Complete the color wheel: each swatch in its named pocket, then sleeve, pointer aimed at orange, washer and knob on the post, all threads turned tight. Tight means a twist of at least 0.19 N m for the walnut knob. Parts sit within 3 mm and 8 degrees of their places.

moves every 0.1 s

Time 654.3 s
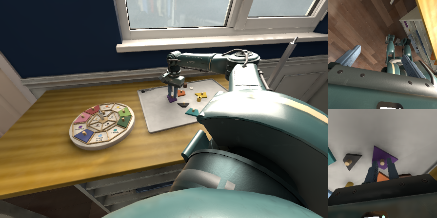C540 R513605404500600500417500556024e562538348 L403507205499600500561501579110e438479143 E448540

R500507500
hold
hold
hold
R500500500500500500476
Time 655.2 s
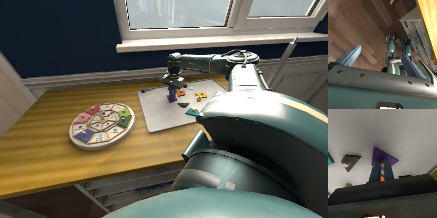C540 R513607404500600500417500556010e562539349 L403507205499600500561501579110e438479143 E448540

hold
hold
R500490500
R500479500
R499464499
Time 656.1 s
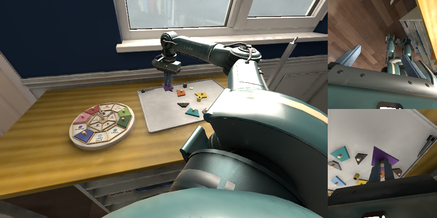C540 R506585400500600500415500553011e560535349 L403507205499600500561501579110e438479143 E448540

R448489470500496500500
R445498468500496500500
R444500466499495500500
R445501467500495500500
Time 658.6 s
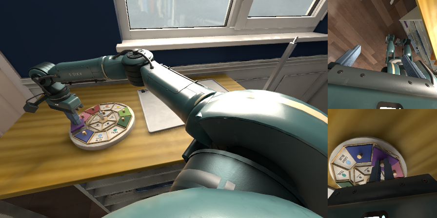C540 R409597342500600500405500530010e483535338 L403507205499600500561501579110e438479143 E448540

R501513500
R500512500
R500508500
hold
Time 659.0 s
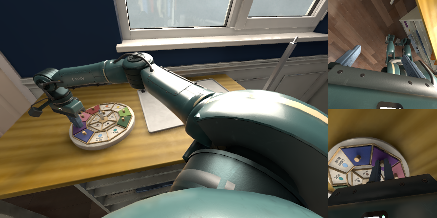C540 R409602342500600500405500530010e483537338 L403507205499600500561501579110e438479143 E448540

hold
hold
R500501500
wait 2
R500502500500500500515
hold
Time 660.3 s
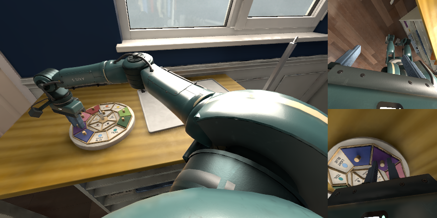C540 R409601342500600500404500530025e483537338 L403507205499600500561501579110e438479143 E448540

R506473502
R517463506
R533464513
R549473519
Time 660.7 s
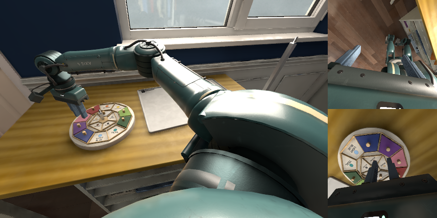C540 R419587346500600500405500530025e491530343 L403507205499600500561501579110e438479143 E448540

R559485523
R562493524
R563498524
R563500523500500499500e561499511
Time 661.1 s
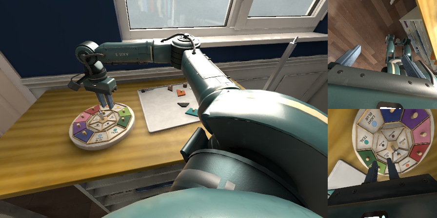C540 R444585356499600500405499530025e516528352 L403507205499600500561501579110e438479143 E448540

R563501524
R563500524
R563501524
R563500525
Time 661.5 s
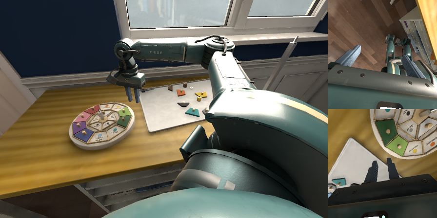C540 R467584365500600500405500530025e541530353 L403507205499600500561501579110e438479143 E448540

R562500524
R562500524
R562500523
R563500524
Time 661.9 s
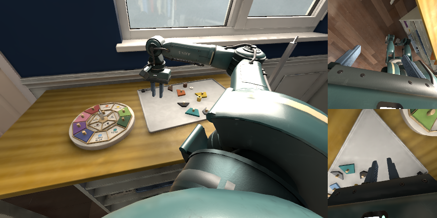C540 R496584376500600500405500530025e563535348 L403507205499600500561501579110e438479143 E448540

R563501524
R563503524
R558508523
R550514519
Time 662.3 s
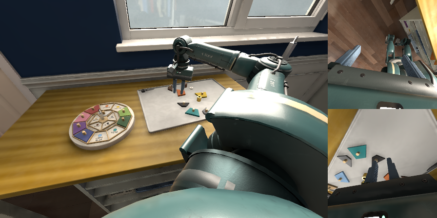C540 R519586384500600500405500530025e578540339 L403507205499600500561501579110e438479143 E448540

R537517514
R519518507
R506515503
hold
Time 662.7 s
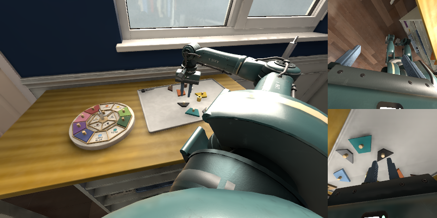C540 R529593388500600500405500530025e582541336 L403507205499600500561501579110e438479143 E448540

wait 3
R499500500
hold
R499500500
R499500500
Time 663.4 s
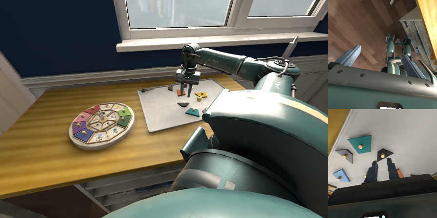C540 R529593388500600500405500530025e582541336 L403507205499600500561501579110e438479143 E448540

hold
hold
R500509500
R499518501
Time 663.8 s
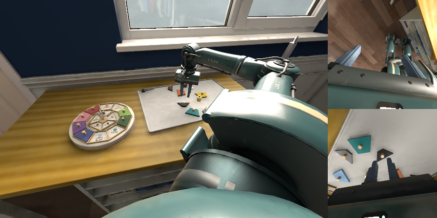C540 R528594388500600500405500530025e582541336 L403507205499600500561501579110e438479143 E448540

R499526501
R500529501
R500523500
R500515500
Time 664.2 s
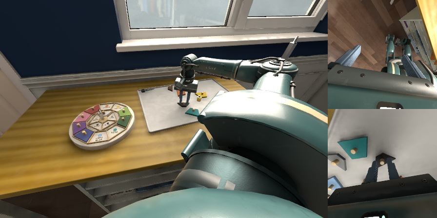C540 R528605388501600500405501530025e581541337 L403507205499600500561501579110e438479143 E448540

R500507500
hold
hold
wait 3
R501500500
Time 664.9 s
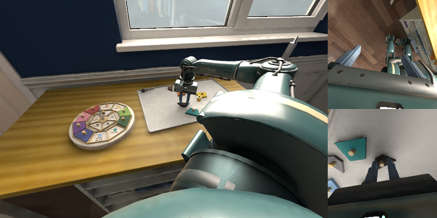C540 R528607388500600500405500530025e581541337 L403507205499600500561501579110e438479143 E448540

hold
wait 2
R500500500500500500475
hold
hold
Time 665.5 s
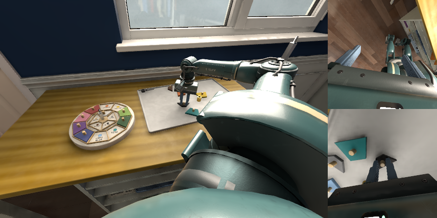C540 R528606388500600500405500530015e581541337 L403507205499600500561501579110e438479143 E448540

hold
hold
hold
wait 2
R500490500
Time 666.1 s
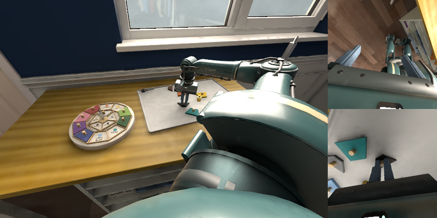C540 R528606388500600500405500530010e581541337 L403507205499600500561501579110e438479143 E448540

R498479499500501500500
R489467495500505500500
R478462490500512500500
R464467485500524500500
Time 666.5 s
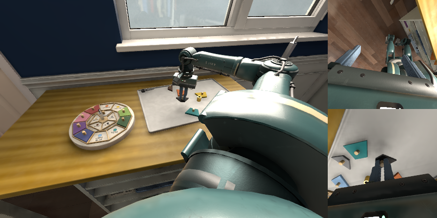C540 R524595386500600500407500538009e581540337 L403507205499600500561501579110e438479143 E448540

R454479480500536500500
R450490478500541500500
R449495477499543500500e472489518 Le500499500
R447498477499544501500
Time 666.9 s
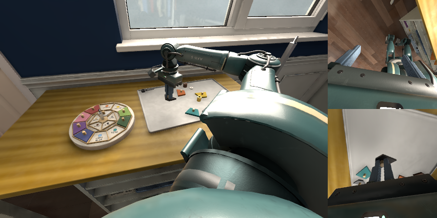C540 R507589379501600500434500575009e571538344 L403507205499600500561501579110e438479143 E448540

R448498478500544501500
R448502477500544500500
R448501478500544500500
R448500478500544501500
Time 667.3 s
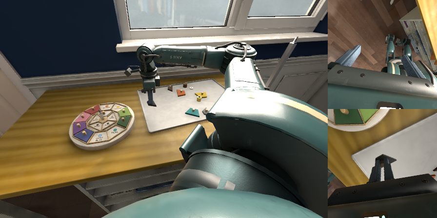C540 R485589370501600500490500600009e555533351 L403507205499600500561501579110e438479143 E448540

R448500477500544501500
R448500477500544501500e453488507
R449500478500544500500
R448501478500543500500
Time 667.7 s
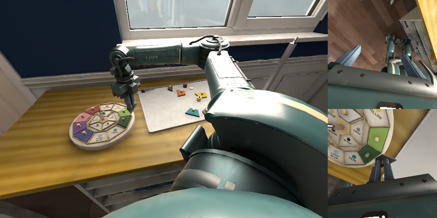C540 R461589359500600500557500582009e535529354 L403507205499600500561501579110e438479143 E448540

R447504476500541500500
R450508478500528501500
R455512481500516501500
R472515488
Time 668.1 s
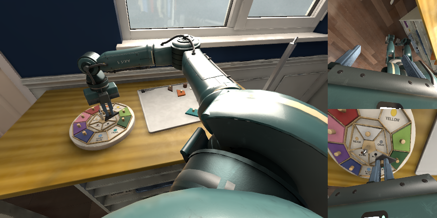C540 R440592350500600500586500551009e514529352 L403507205499600500561501579110e438479143 E448540

R488515495
R498510500
R500504501
R500501500
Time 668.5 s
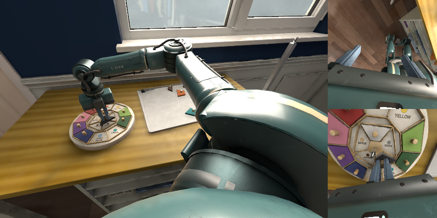C540 R437596348500600500587500550009e511531351 L403507205499600500561501579110e438479143 E448540

R500500500500501500500
hold
R500500500500500500500
R500501500
R500505500500500500500
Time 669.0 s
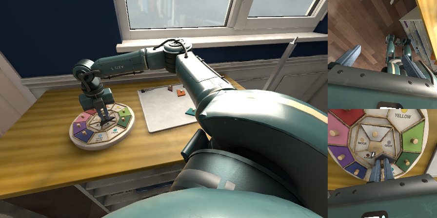C540 R437597349500600500587500550009e511531351 L403507205499600500561501579110e438479143 E448540

R501509499
R501512499
R500512500
R500508500
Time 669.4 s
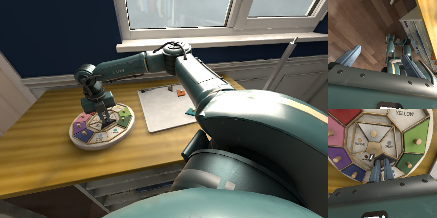C540 R437600348500600500587500549009e511533352 L403507205499600500561501579110e438479143 E448540

hold
hold
hold
R500501501
R500502501
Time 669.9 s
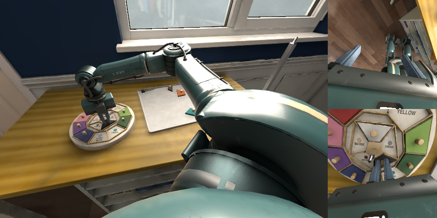C540 R437602348500600500587500549009e511533352 L403507205499600500561501579110e438479143 E448540

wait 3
R500501501500500500515
hold
R500500501
hold
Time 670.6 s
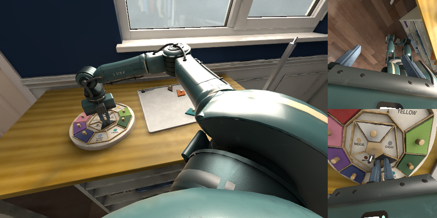C540 R437602348500600499587500550009e511533352 L403507205499600500561501579110e438479143 E448540

hold
R500500501
hold
hold
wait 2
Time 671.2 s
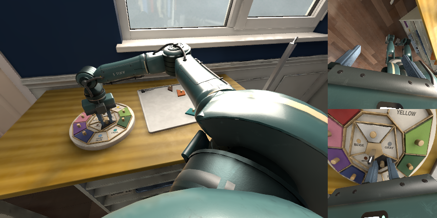C540 R437602348500600500587500549024e511533352 L403507205499600500561501579110e438479143 E448540

R500495500
R500485500
R509475502
R524468505
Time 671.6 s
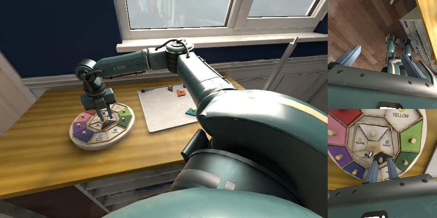C540 R438597349500600500587500549024e513531352 L403507205499600500561501579110e438479143 E448540

R541471510e543487506
R555479514e555491505
R564490516
R566497516
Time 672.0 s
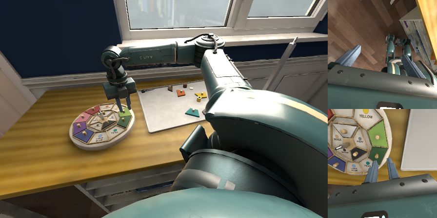C540 R459588354499600500587501549024e534528354 L403508205499600500561501579110e438479143 E448540

R566499516
R566500516
R567500516
R567500516
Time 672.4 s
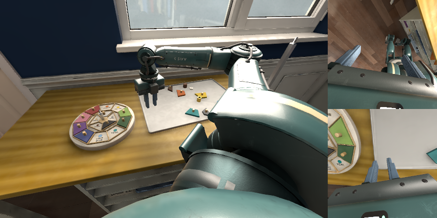C540 R490587361499600500587501549024e561534349 L403508205499600500561501579110e438479143 E448540

R566500516
R566501516
R566501517e542521467
R567502517e538522466
